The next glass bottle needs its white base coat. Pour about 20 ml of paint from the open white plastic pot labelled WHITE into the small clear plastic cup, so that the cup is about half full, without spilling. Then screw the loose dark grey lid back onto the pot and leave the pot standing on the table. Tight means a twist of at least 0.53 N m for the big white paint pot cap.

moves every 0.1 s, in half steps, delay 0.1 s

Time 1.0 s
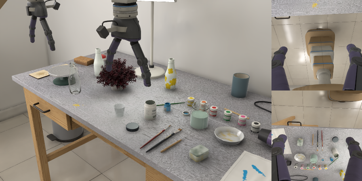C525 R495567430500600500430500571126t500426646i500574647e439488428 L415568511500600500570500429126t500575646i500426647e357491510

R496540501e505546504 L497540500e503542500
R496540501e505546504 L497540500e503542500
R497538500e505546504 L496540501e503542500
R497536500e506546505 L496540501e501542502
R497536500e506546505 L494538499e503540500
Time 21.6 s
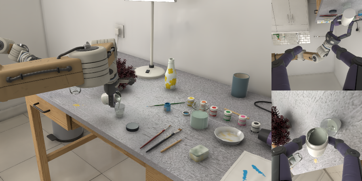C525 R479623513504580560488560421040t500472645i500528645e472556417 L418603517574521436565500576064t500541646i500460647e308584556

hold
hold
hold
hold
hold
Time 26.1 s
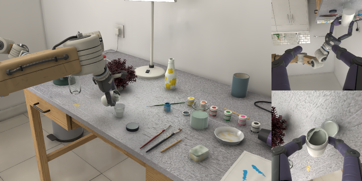C525 R478623513526583550503551414040t500472645i500528645e467551426 L418603517574521436565500576064t500541646i500460647e308584556

R496488498490500475500
hold
R499498496499502498500
hold
hold
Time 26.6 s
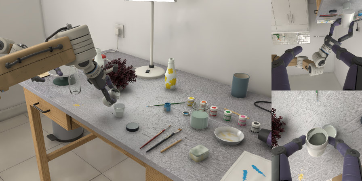C525 R478621513541581543512542410040t500472645i500528645e461548433 L418603517574521436565500576064t500541646i500460647e308584556

hold
hold
hold
hold
hold
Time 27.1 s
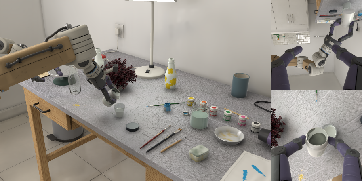C525 R478621513541581542512541410040t500472645i500528645e461548433 L417603517574521436565500576064t500541646i500460647e308584556

hold
hold
hold
hold
hold
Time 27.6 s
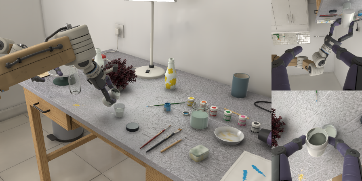C525 R478621513541581542512541410040t500472645i500528645e461548433 L417603517574521436565500576064t500541646i500460647e308584556

hold
hold
hold
hold
hold
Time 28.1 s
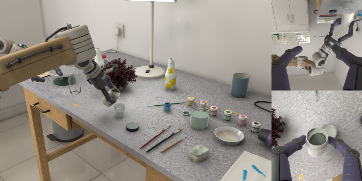C525 R478621513541581542512541410040t500472645i500528645e461548433 L417603517574521436565500576064t500541646i500460647e308584556

hold
hold
hold
hold
hold
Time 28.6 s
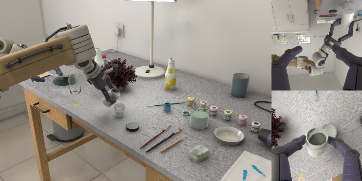C525 R478621513541581542512541410040t500472645i500528645e461548433 L417603517574521436565500576064t500541646i500460647e308584556

hold
hold
hold
hold
hold
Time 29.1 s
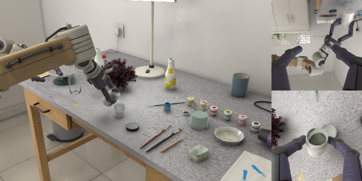C525 R478621513541581542512541410040t500472645i500528645e461548433 L417603517574521436565500576064t500541646i500460647e308584556

hold
hold
hold
hold
hold
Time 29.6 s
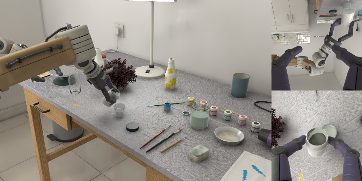C525 R478621513541581542512541410040t500472645i500528645e461548433 L417603517574521436565500576064t500541646i500460647e308584556

hold
R498480497
R494462492499498498500
R483452476494488487500
R471448462489476478500
